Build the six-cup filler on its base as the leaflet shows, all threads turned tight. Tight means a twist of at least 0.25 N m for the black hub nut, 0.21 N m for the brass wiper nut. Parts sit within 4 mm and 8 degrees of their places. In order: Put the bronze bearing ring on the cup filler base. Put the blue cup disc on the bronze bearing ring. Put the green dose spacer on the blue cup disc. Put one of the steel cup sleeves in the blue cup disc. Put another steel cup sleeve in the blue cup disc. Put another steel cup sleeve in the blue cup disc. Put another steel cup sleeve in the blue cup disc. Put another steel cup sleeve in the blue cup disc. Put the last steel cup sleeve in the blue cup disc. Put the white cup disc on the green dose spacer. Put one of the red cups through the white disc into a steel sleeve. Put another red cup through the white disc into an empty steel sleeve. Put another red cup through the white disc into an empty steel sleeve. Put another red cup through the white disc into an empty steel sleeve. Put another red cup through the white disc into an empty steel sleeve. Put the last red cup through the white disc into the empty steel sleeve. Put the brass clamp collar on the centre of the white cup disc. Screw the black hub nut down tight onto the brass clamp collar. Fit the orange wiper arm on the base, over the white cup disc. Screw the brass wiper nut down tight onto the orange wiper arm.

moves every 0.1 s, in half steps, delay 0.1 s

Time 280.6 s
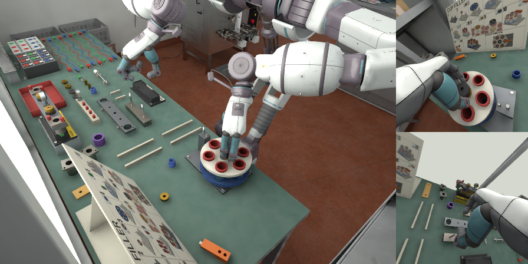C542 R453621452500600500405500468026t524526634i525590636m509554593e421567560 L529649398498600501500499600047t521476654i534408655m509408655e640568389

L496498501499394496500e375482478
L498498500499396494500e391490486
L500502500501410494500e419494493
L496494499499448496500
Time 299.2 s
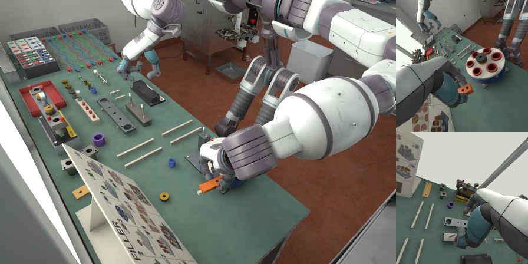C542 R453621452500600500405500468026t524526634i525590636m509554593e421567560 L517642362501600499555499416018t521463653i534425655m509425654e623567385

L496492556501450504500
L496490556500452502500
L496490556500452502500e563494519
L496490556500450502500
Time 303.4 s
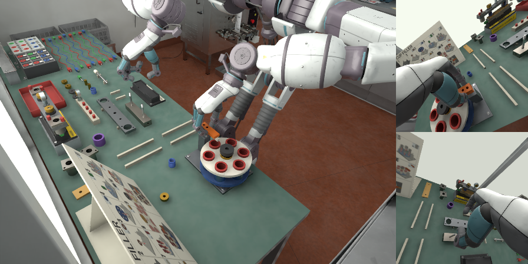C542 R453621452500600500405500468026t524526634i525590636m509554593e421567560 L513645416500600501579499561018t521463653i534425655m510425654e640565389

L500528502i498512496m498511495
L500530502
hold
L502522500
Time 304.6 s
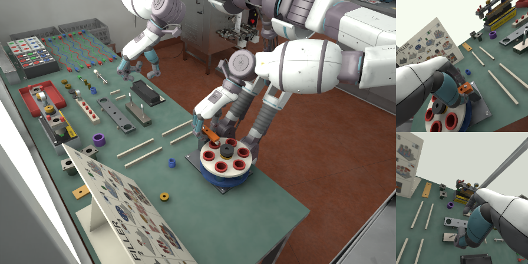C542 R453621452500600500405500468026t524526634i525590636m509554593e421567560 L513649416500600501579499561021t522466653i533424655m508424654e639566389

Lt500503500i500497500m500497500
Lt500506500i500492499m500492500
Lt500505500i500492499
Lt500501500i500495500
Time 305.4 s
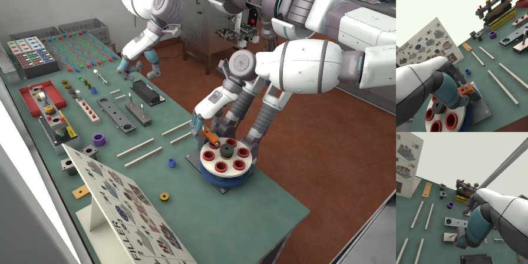C542 R453621452500600500405500468026t524526634i525590636m509554593e421567560 L513649416500600501579499561034t522469653i534415655m509415654e639566389

L500488500
L500492500
L500498500
hold
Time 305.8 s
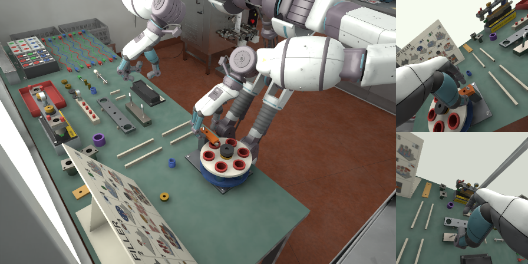C542 R453621452500600500405500468026t524526634i525590636m509554593e421567560 L513646417500600501579499561033t522469653i534415655m509415655e640566389

hold
R481490518 L497476497500492500500t500501500i500499500m501499500
R463478538500498500500 L494454491500486500500t500502500i500498500m501498500e489476498
R445476557500496500500e487488584 L481458477500476500500
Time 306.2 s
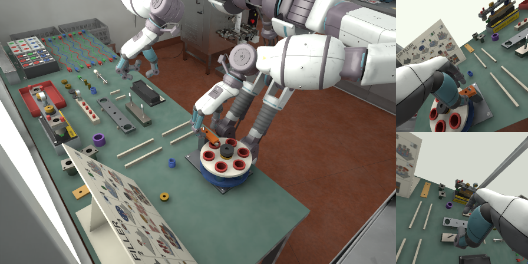C542 R451620455500600500405500468026t524526634i525590636m509554593e421567562 L513643416500600502577499564034t522469653i534415655m509415655e639565389

R433482569500496500500e490490598 L469480462500468498500e452482488
R427484571500496500500e494492606 L463498451500464498500e441490484
R429496570502496498500e496504607 L464518448500462498500e438496487
R429490568500496500500e502504606 L464516446498462500500e436492487
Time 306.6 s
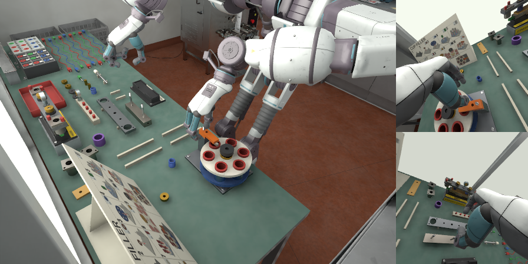C542 R437617470500600500407500465026t524526634i525590636m509554593e418565582 L506640407500600502560498580037t522471653i534413655m509413655e631561387

R429492572500496500500e508504605 L467520450498464500500e434494487
R431496572500496500500e511504600 L467520452498464498500
R435498567500496500500e514506593 L467520452498464498500
R447506556500496500500e514510577 L467524452498464498500
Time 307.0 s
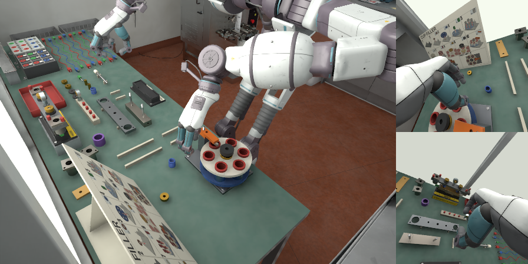C542 R422615485500600500408500462026t524526634i525590636m509554593e420566605 L499643396500600502535499594037t522471653i534413655m509413655e617560385

R461512539e512508555 L467526452498464500500
R479508519 L467526450498464500500
L469528451498464498500
L467526452498462498500
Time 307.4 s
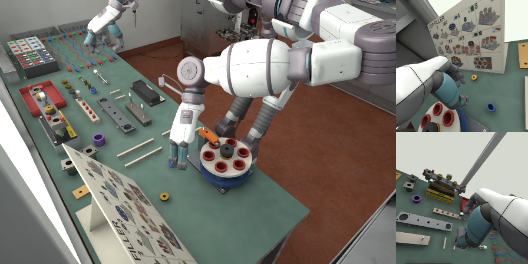C542 R415616492500600500408500460026t524526634i525590636m509554593e422567617 L492649386500600501508499600037t522471653i534413655m509413655e604561384

L467526452498462500500
L468528454498464500500e438510505
L468528456498464500500
L470528457498466498500
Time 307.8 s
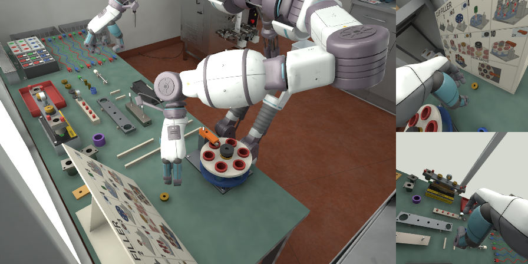C542 R415616492500600500408500460026t524526634i525590636m509554593e422567617 L485655375499600501480499598037t522471653i534413655m509413655e590564385

L473532461500468498500
R500500500 L482526473498476500500
L491522486498488500500
L499514496498496500500
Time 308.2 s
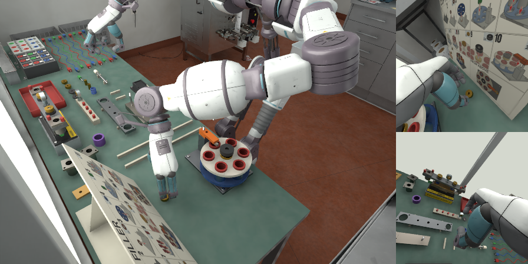C542 R415617492500600500408500460026t524526634i525590636m509554593e422567617 L480661368500600500460500592037t522471653i534413655m509413655e578569386

L500508500
hold
L500502500500500500500
hold
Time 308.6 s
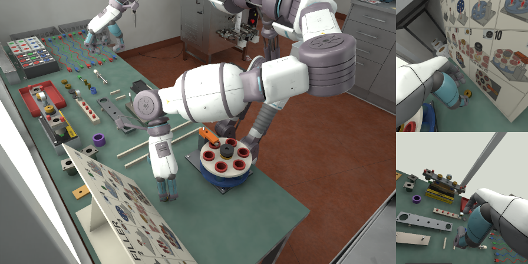C542 R415616492500600500408500460026t524526634i525590636m509554593e422567617 L480663368500600500460500591037t522471653i534413655m509413655e577570387

hold
L503518497
L505536497e498510500
L505542497
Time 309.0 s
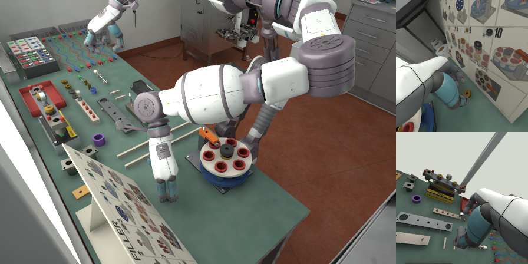C542 R415616492500600500408500460026t524526634i525590636m509554593e422567617 L480665367500600500459500591037t522471653i534413655m509413655e577571387

L502532498
L500524500
L498516502
hold
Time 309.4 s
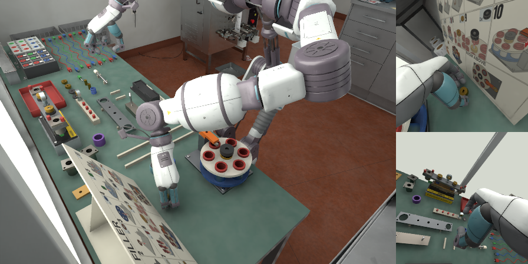C542 R415616492500600500408500460026t524526634i525590636m509554593e422567617 L481672367500600500459500591037t522471653i534413655m509413655e576574387

hold
L500502500
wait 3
Lt500496500i500505500m500504500
Lt500494500i500506500m500506500
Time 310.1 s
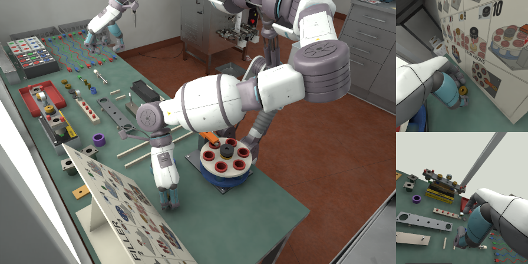C542 R415616492500600500408500460026t524526634i525590636m509554593e422567617 L481672367500600500459500591037t522471653i534413655m509413655e576574387

Li500506500
Lt500495500i500506500m500506500
Lt500495500i500506500m500506500
Lt500495500i500506500m500506500
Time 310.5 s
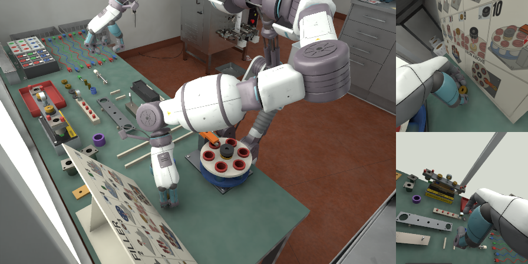C542 R415616492500600500408500460026t524526634i525590636m509554593e422567617 L480672367500600500459500591025t522466654i534421655m509421655e576574387

Lt500499500m500506500
Li500501499m500503499
Lt500492498i499504498
Lt501486497i499506498m499504498
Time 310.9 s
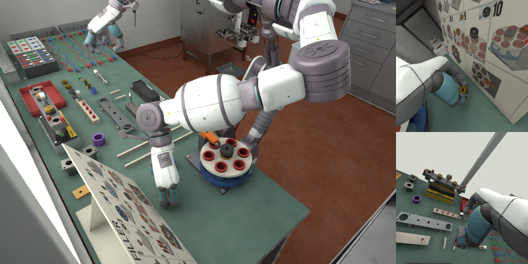C542 R415616492500600500408500460026t524526634i525590636m509554593e422567617 L481672367500600500459500591021t522466654i534424655m510425655e576574387

Lt501482495i499508498m499506497
hold
Li499509498
hold
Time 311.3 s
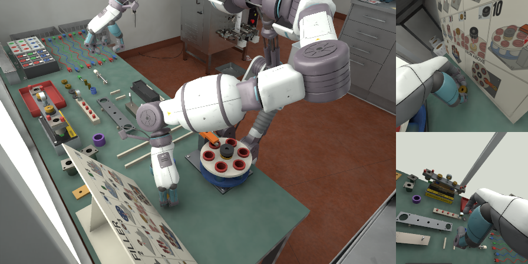C542 R415616492500600500408500460026t524526634i525590636m509554593e422567617 L481672367500600500459500591018t521463653i534424655m509425654e576574387

Lm500507497
L500504500
hold
hold
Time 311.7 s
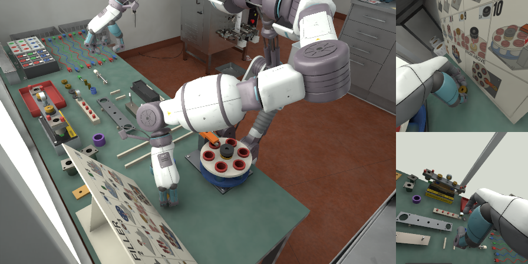C542 R415616492500600500408500460026t524526634i525590636m509554593e422567617 L481672367500600500459500591018t521463653i534425655m509425654e576574387

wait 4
L500500500
L501494504
L504490507
L506486509
L509484514t503485496i498509497
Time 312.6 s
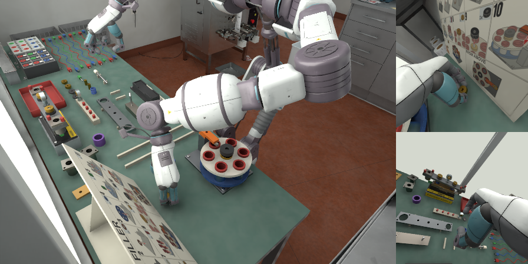C542 R415616492500600500408500460026t524526634i525590636m509554593e422567617 L481671368500600500459500591018t521463653i535424655m509425654e576574387

L513480522e510484498
L519472533e516478497
L527458549e525476495
L534452564e529478494
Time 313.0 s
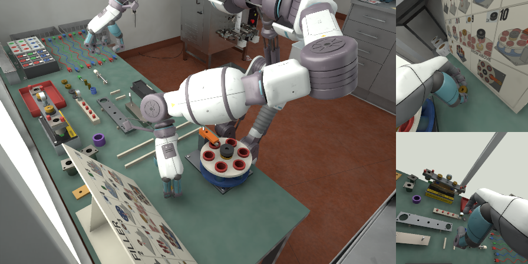C542 R415616492500600500408500460026t524526634i525590636m509554593e422567617 L484667373500600500459500591018t522463653i534424655m509425654e579571386

L540446573e532474495
L543444577e528474498
L543442579e526474499
L544450581e524480497
